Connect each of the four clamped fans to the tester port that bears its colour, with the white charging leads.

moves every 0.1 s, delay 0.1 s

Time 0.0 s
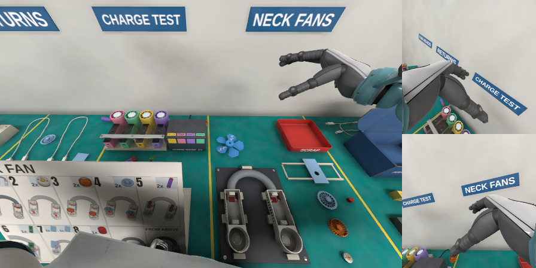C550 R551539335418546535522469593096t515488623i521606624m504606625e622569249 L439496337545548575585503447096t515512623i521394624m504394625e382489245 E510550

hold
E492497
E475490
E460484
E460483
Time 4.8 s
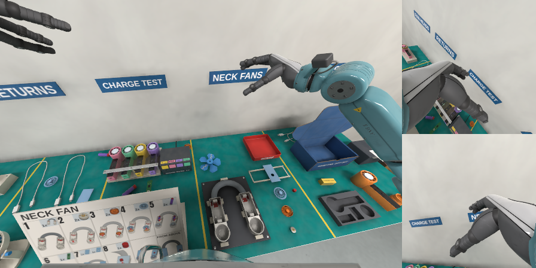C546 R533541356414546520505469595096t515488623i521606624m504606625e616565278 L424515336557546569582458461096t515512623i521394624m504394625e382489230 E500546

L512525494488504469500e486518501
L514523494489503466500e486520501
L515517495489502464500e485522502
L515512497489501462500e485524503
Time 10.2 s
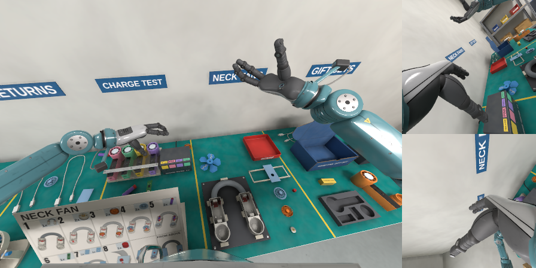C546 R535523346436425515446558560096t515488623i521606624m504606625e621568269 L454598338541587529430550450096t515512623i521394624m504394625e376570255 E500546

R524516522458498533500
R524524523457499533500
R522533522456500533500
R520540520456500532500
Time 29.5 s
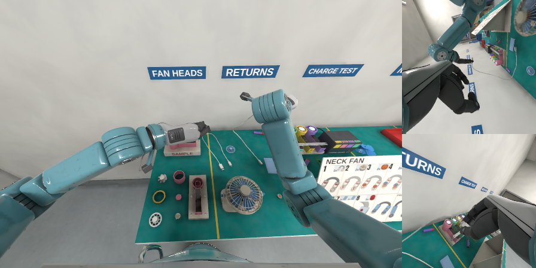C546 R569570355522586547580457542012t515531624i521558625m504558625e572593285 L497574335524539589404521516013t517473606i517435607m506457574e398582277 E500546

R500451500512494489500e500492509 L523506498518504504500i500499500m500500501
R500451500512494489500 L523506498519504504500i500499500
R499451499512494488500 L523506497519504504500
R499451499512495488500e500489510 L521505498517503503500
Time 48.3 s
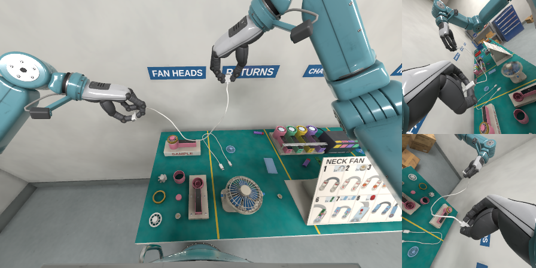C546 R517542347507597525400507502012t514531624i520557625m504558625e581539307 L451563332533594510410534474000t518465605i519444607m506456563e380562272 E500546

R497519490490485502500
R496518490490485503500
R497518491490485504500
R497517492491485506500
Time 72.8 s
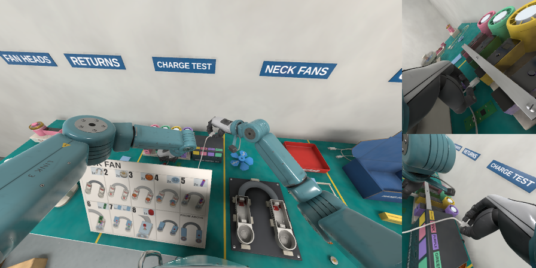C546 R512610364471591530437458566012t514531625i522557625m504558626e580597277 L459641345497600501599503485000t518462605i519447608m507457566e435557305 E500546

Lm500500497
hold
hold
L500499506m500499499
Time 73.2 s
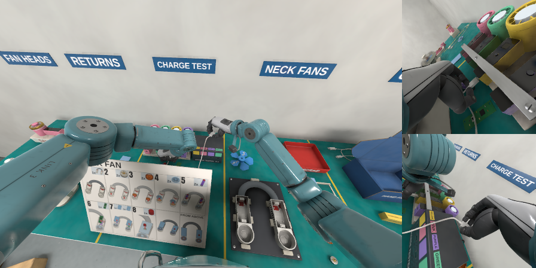C546 R512610364471591530437458566012t514531625i522557625m504558626e580597277 L459641345497600501599503485000t517462605i519447608m507457563e435558305 E500546

L500499507
hold
hold
Rt504521493m501491496 L501499508
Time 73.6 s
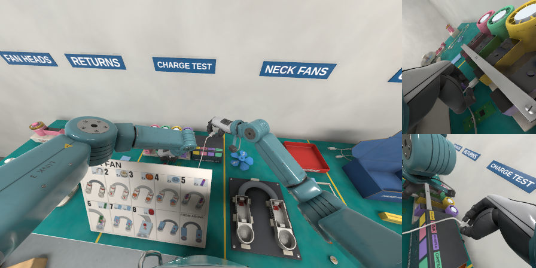C546 R512610364471591531437458566012t514531625i522557625m504558626e580597278 L459641345497600501599503485000t517462605i519447608m507456563e435558305 E500546

L501498509
hold
hold
L502496510
L502496511
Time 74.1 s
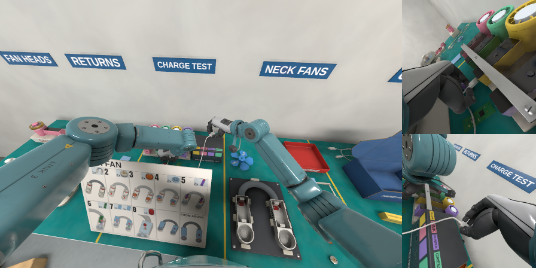C545 R512610364471591531437458566012t515531625i522557625m505558626e580597278 L459642346497600501599503485000t517462605i519447608m507456563e436558306 E500546

L502496511
R500501502
hold
hold
L502496512
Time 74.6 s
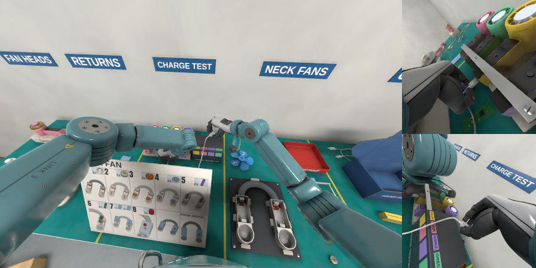C545 R512609364471591531437458566012t515531625i522557625m505558626e580597278 L459641346497600501599503485000t516462605i519447608m507456563e436558306 E500546

L502495514
Lt502491496i502511493m500499500
hold
hold
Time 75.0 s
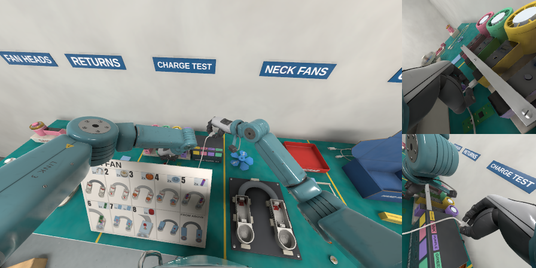C545 R512609364471591531437458566012t515531625i522557625m505558626e580597278 L459641347497600501599503485000t516461605i520447609m507455563e436558306 E500546

L502498507
L501499504e501495502
L500499501
L500500499
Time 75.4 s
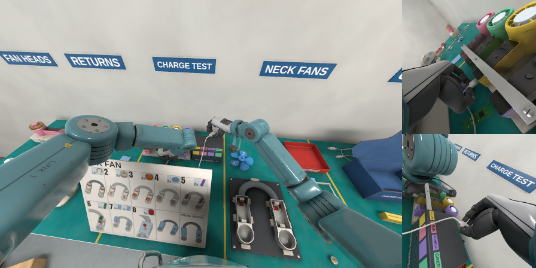C546 R512609364471591530437458566012t515531625i522557625m505558626e580597277 L459641345497600501599503485000t517461605i520447609m507455563e435557305 E500546

hold
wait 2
Lt501497498i500505495m500501502
Lt500507501i498493499m500501506
Lt499512500i497484499m500501510
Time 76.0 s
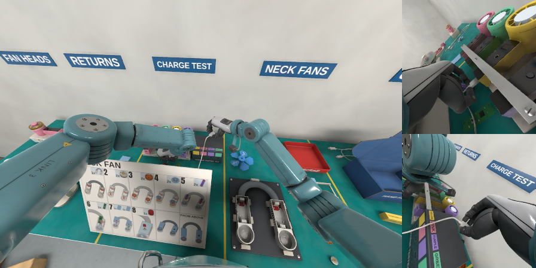C546 R512609364471591530437458566012t515531625i522557625m505558626e580597277 L459641345497600501599503485000t518462605i520446607m507456565e435557305 E500546

Lt499515502i497482500m500501509
Lt499512502
Lt500506501i499494500
Lt500502500i500499500
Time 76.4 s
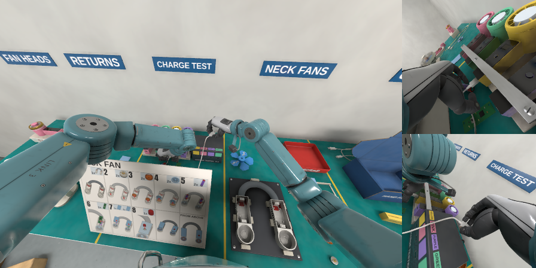C546 R512610364471591530437458566012t515531625i522557625m505558626e580597277 L459641345497600501599503485020t517477607i517428607m507457574e435557305 E500546

hold
hold
L500491499500502500500
L500480499500503501500
L500466499500504501500
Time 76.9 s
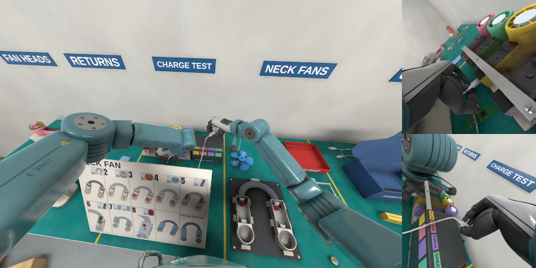C546 R512609364471591530437458566012t515531625i522557625m505558626e580597277 L459635345496600501598504482020t517477607i517429607m507457574e434554306 E500546

R500500499 L500457499500506501500
R497502497499497499500t504522493 L500450499500509502500e487465503
R494504493498494497500 L500447498500510502500e487462501
R491505489496491495500 L499445497501512503500e484462498
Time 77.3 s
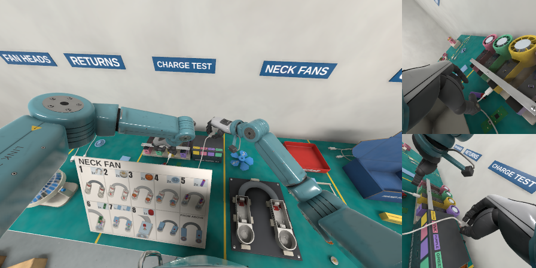C546 R510611361472592527433461563012t516531625i522557625m505557626e580596278 L459614345494600503595506469020t517477607i517429607m507457574e427540307 E500546

R487507484495488494500 L499445496501515503500e485462496
R485509482495485493500 L499448496501517503500
R484510480494484493500 L499450496502518503500
R483509480494484493500 L498453496502518503500
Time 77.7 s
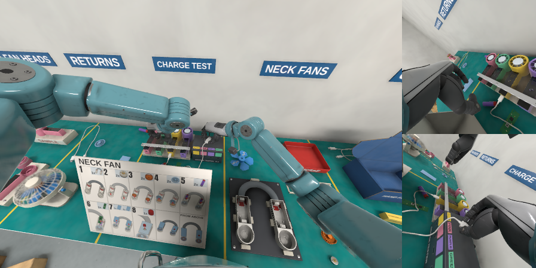C546 R504615353477596514417473549012t516531625i522557625m505557625e580593282 L458591343491599508583512446020t517477607i517429607m507457574e420525304 E500546

R483509480495483492500 L498456496502518503500
R483509480496483492500 L499460496502518503500e483471486
R483510480496484492500 L499463496503518503500
R483510480496484491500 L498467496503518503500
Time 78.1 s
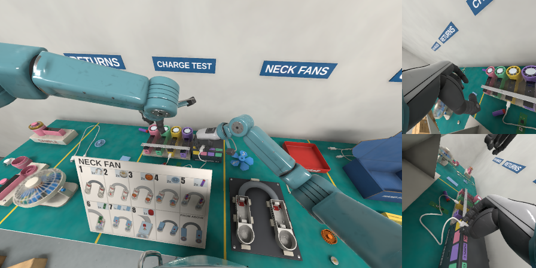C546 R498618345485599505406484531012t516531625i522557625m505557625e575590286 L458576342490599514568517429020t517477607i517429607m507457574e413513298 E500546

R483510480496484491500 L498471496503519502500
R484515483497485492500 L498474496503519501500
R486521488498487493500 L498476496503518501500
R491525496499492495500 L499478496504518501500
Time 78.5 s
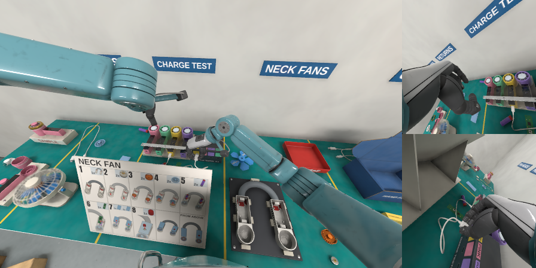C546 R492625338497600499401497510012t516531625i522557625m505557625e568588290 L457564340492597521546522414020t517477607i517429607m507457574e403508291 E500546

R497526502499497498500 L499480496504518501500e477494481
R500523505 L498482496504518501500e476497480
R501517505 L498483497504519501500e475500479
R501510503 L498483497504519501500
